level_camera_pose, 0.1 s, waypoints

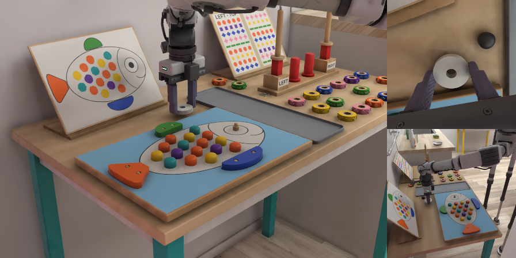R -30 404 1087, -1 100 0, 73 0 68, 51. Base. Camera 1200, 0 40 92, 100 1 0
R492601522499600500573500568051 B500500500

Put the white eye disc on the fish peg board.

R495594518500600499573501568041
